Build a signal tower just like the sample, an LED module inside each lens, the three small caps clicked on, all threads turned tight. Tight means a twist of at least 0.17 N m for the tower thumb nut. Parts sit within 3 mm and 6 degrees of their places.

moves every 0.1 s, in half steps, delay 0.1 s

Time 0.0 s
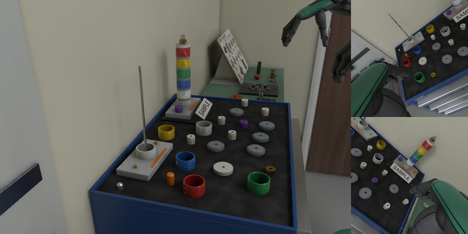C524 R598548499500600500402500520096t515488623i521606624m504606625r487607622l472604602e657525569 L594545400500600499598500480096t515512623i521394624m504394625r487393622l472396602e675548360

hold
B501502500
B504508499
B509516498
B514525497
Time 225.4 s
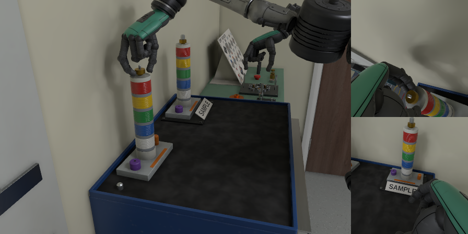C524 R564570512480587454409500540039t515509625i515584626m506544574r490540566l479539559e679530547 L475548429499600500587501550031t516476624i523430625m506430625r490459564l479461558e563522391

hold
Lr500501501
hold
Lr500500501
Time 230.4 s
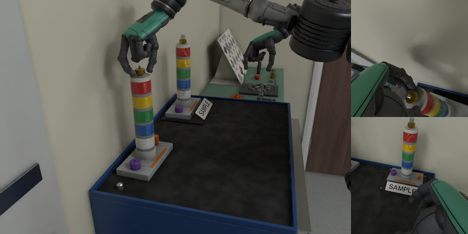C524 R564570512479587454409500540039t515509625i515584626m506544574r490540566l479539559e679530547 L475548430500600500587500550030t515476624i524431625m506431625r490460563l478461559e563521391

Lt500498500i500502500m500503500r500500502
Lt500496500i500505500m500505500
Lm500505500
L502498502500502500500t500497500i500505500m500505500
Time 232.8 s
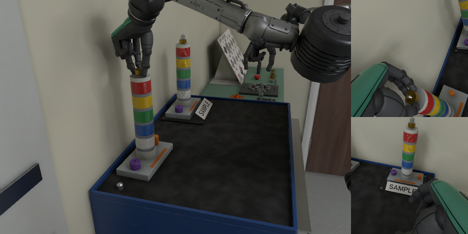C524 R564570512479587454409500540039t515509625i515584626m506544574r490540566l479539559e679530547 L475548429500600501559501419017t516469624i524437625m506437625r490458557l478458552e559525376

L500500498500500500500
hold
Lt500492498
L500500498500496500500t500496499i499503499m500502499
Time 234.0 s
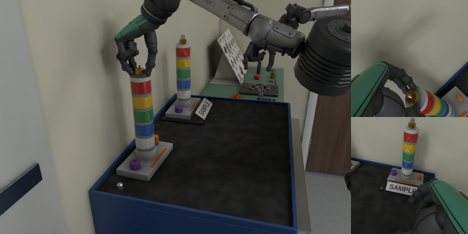C524 R564570511480587454409500540039t515509625i515584626m506544574r490540566l479539559e679530547 L475549429500600500592500461028t516474624i524431626m506431625r490457556l478458551e559528368

L501500504500414500500l500501503
L501498504500416500500r500501506l501501505
L501498504500418500500r500501505
L502498502500440500500t500501500r500501504l500500503
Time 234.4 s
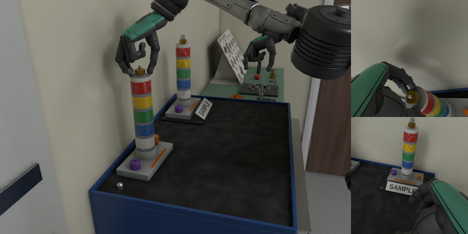C524 R564570511480587454409500540039t515509625i515584626m506544574r490540566l479539559e679530547 L475549429500600501595500531030t515475624i524431626m506431625r490459562l478460556e561523386

L504498501498472500500r500500502l500500502
Lm501499500r500500502
hold
hold
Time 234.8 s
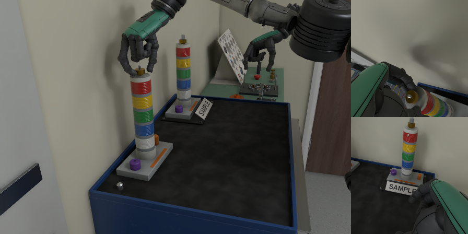C524 R564570512479587454409500540039t515509625i515584626m506544574r490540566l479539559e679530547 L475548430500600500587500550031t515476624i524431626m506431625r490460565l478460559e563521392

Ll501501501
Lt500498500i500504500m500503500
L502500502t500496500i500506500m500505500
L502500502i500506500
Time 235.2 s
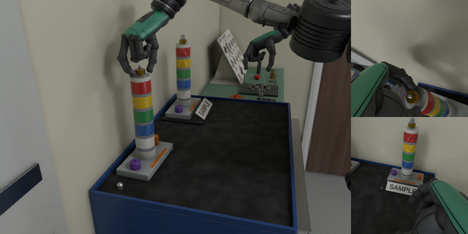C524 R564570511479587454409500540039t515509625i515584626m506544574r490540566l479539559e679530547 L475548429500600500587500550030t515476624i524431626m507431625r490460566l479461560e563521392

L500500500500502500500t500497500i499502499m500502500
L502500502500504500500t499497500i499501499m500499500
L502500502500504500500t499497501
Lt500497500i500501500
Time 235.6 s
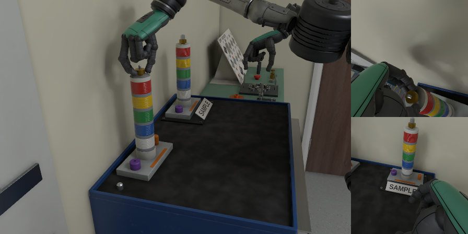C524 R564570511480587454409500540039t515509625i515584626m506544574r490540566l479539559e679530547 L475549429500600500587500549023t515471624i524434625m507433625r490460566l479461560e563522391

Lt500499500m499502500
Lt501495498i499504499m499505499r500500498l500499498
L500498500500504500500t501495498r500500497l500500497
L502498498500518500500t501494498i499505499m500505498r500500497e489498467
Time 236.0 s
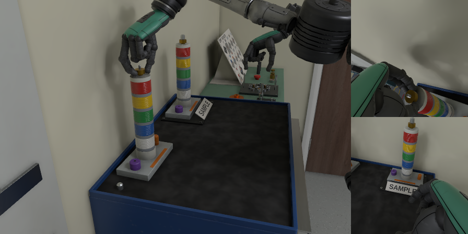C524 R564570511480587454409500540039t515509625i515584626m506544574r490540566l479539559e679530547 L475549430500600499588500547019t515468624i523435625m506434626r490460564l479461558e563522390

L502498498502534500500t500493498i500505499m500506498r500500497l501500497
L502498498502558500500t500491498i500506499r500500497
L500498498500572498500t500490497r500500497l501499498
L500498498500558500500t500489497m500506498r500500497l500500498
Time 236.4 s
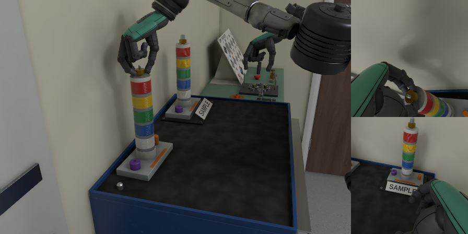C524 R564570511479587454409500540039t515509625i515584626m506544574r490540566l479539559e679530547 L475549429500600500599500516018t516468624i524436625m506435625r490460561l479461555e560523379

L500498498502540500500t500488496i499506498m500506498l500500498
L500498498502530500500t500486496i498507498m500507498r500499497l500500498
L500500500500528500500t499488496m500506498l500499498
L500500498500528500500t499490497i499505498m500504498
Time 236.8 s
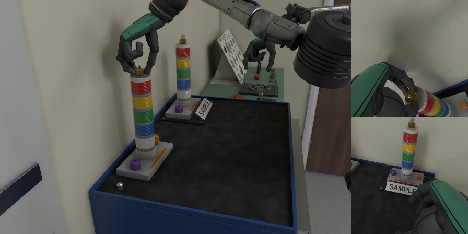C524 R564570512479587454409500540039t515509625i515584626m506544574r490540566l479539559e679530547 L475549429500600500599500485017t516468624i524436625m506436625r491460558l479460553e559526371

L500498498500534498500r499499499l500499499
L500500498500554498500l500499499
L498500498500574498500t498490497i499505499r499499499
L497500496500582498500t499489497m500505499r500498499
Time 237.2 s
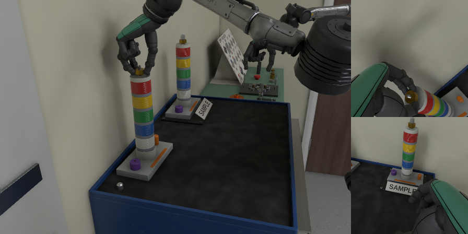C524 R564570511479587454409500540039t515509625i515584626m506544574r490540566l479539559e679530547 L475549429500600500588500453018t516468624i524436625m506435625r490459557l478459551e559528369

L497500496500576500500t499487496i499507498m500506498
L498500498500548500500t499485495i499508498m500507498
L500500498500518500500
L500500498
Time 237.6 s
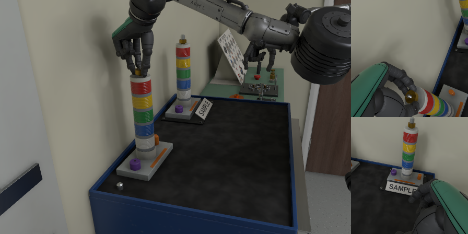C524 R564570512479587454409500540039t515509625i515584626m506544574r490540566l479539559e679530547 L475548429500600500559500419017t516468624i524437625m506436625r490457556l478459551e559526376

Lt498488496i499506498m500505498
Lt498493498i499504499m500503499
L500500500500496500500t499497499i500502499m500501499
L498500500500490500500t500501500i500499500m500499500
L498500498500480500500e499506480
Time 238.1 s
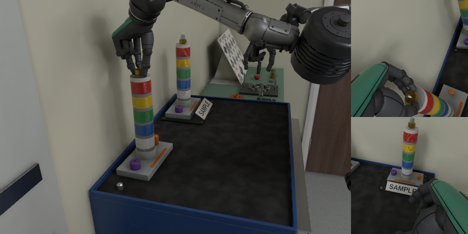C524 R564570511479587454409500540039t515509625i515584626m506544574r490540566l479539559e679530547 L475548429500600500559500419018t516469624i524436625m506435625r490457556l478459551e559526375

L500500500500470500500t500501500i500498500m500498500
L502500500502448500500t500501500i500498500m500497500
L502500502500426500500t500503500i500496500m500496500e500500474
L502498502500416502500t500503500
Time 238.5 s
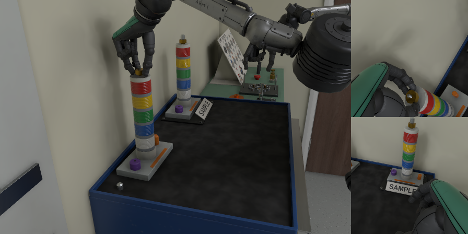C524 R564570511480587454409500540039t515509625i515584626m506544574r490540566l479539559e679530547 L475549429500600500578500437023t516471624i524434625m506433625r490457556l478459551e559528370

L500498502500414502500t500503500m500499500r500501501l500500501
L501498504500414502500t500502500r500502504l500501503
L501498504500416500500t500502500r500501503l501503504
L501498504500418500500i499500500r500501506l501502505
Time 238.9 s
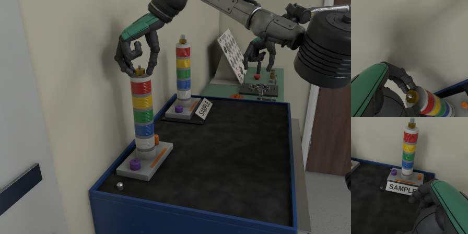C524 R564570511479587454409500540039t515509625i515584626m506544574r490540566l479539559e679530547 L475549429500600500600500496029t516474624i524430625m506430625r490458557l478459552e559525372

L501498504500420500500r500501505
L503498504500444500500t500501500r500500504
L504498501498478500500r500500502l500500502
L502500498498496500500r500500502
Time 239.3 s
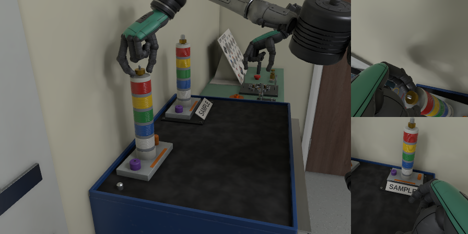C524 R564570512480587454409500540039t515509625i515584626m506544574r490540566l479539559e679530547 L475548430500600501588500548030t515475624i523430625m506430625r490459564l479461557e563521390

Ll500500502
hold
hold
L503500504t500497500i500504500m501504500
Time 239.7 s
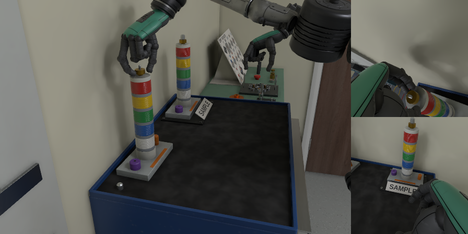C524 R564570511480587454409500540039t515509625i515584626m506544574r490540566l479539559e679530547 L475548429500600500587500549031t515476624i523430625m506430625r490459565l478461559e563521391

L505500503t500496500i500505500m501505500
L502500502500502500500i500505500m500505500
L502500500500504500500t500497501i501500500m499500500
Lt499497501i500499500m500499500
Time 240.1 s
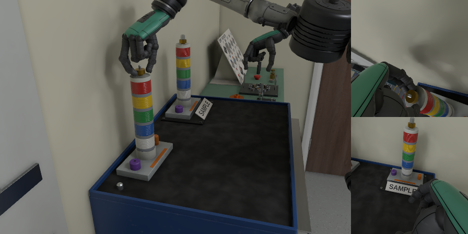C524 R564570511480587454409500540039t515509625i515584626m506544574r490540566l479539559e679530547 L475548430500600500587500549024t516472624i524434626m507433626r490459566l478461559e563521391

Lt499496500
Lt500498499i499503499m500503499
Lt501494498i499506499m500506498r500500499l500500499
Lt501489496i499509498m500509497r500500497l501500497
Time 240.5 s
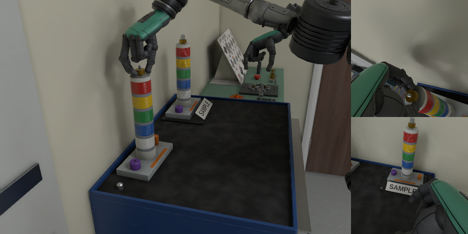C524 R564570511479587454409500540039t515509625i515584626m506544574r490540566l479539559e679530547 L476549430500600500588500548021t515469624i524433626m506432626r490459566l478461559e562522390

Lt501486496i499510498m500509497r500500498l501500498
Lt501492497i499506498m500506498
Lt500502499i500499499m500499499r500500501l500500501
Lt500509501i500494500m500495500r500500502l500500502
Lt500511501i500494500m500494500
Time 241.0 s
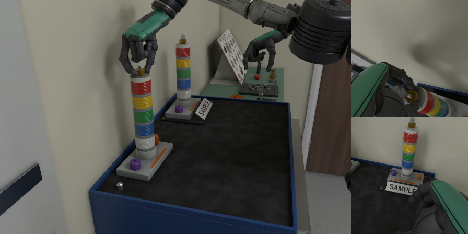C524 R564570511480587454409500540039t515509625i515584626m506544574r490540566l479539559e679530547 L475549429500600500588500548019t515468623i524434625m506434625r490459564l479461557e562522390

Lr500500502
L500498500t500504500l500500501
Lt500501500
hold
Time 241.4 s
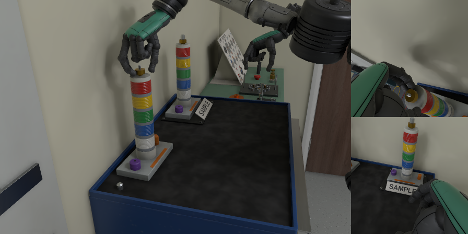C524 R564570511479587454409500540039t515509625i515584626m506544574r490540566l479539559e679530547 L476548430500600500588500548035t515478624i524428625m507428625r490460566l479461559e563522390

Lm500501500
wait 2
L500500500500498500500t500499500
L500500500500496500500t500494499i500502500m500502499r500500499l500500499
Lt500498500i500501500m500501500r500501500l501500500
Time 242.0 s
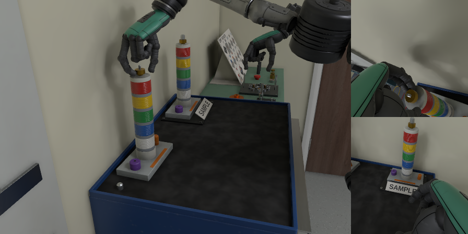C524 R564570511479587454409500540039t515509625i515584626m506544574r490540566l479539559e679530547 L475549430500600500587500549033t515477624i524429625m506429625r490459566l479461559e563522391

Lt500497500i500501500m500502500
Lt501491498i499504499m500505499r500500497l500499498
Lt500499500i500501500m500501500r500499500l500499500
Li500501501m500499501r500500501l500500501
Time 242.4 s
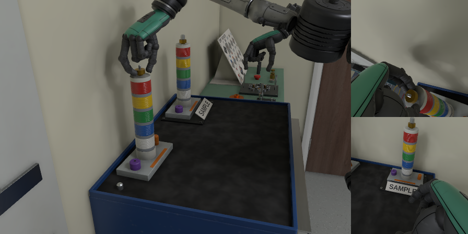C524 R564570511479587454409500540039t515509625i515584626m506544574r490540566l479539559e679530547 L475549430500600500587500549024t516470623i523432625m506432625r490460565l479461558e563521391

L500498500t499500502i501502501
Lt500498501i500504500
L498500498500502500500t500496500i500506500
L500500498500504500500t500499500i500501500m500501500
Lt500495499i500502499m500503499r500500499l500500499
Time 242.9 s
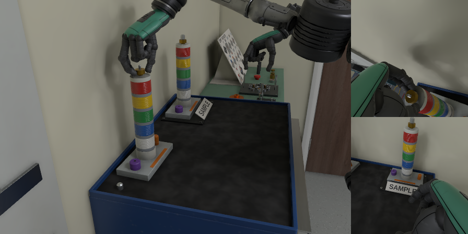C524 R564570511479587454409500540039t515509625i515584626m506544574r490540566l479539559e679530547 L475548430500600500587500549023t515470625i524434626m506431626r490460566l479461560e563521391

L500500500500502500500t501490497i499505498m500506498r500500497l500500497
L500500500t501485495i499508498m499508497l501500497
Lt501490497i499505499m500504499r500500497
L500498500500502500500i499506499m500504499r500500497l501499497
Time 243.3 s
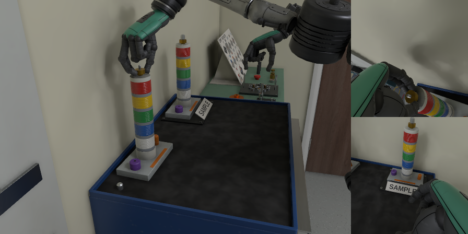C524 R564570511479587454409500540039t515509625i515584626m506544574r490540566l479539559e679530547 L475549430500600500588500547018t515467624i524435625m506434625r490460564l479461557e563522390

L500498498500516500500r500500497e492498471
L500500498500534500500r500500497l500500498
L500500498502556500500r500500497l500500498
L500500498502576498500t500489497i499506498l500500498
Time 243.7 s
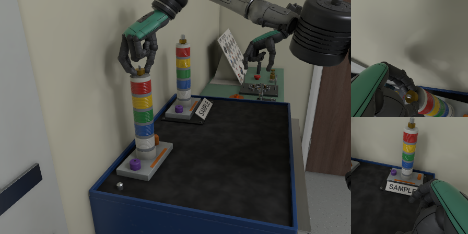C524 R564570512479587454409500540039t515509625i515584626m506544574r490540566l479539559e679529547 L475549430499600499593501536018t516467624i524436626m506434625r491460560l479460554e561522384

L500500498500584498500t500488496i499507498m500505498r499499498l500499498
L500500498500586498500t501486496m500506498e497512446
L500500498500586498500t501485495i499508498r500499499l500499499
L497500496502586498500r500499499
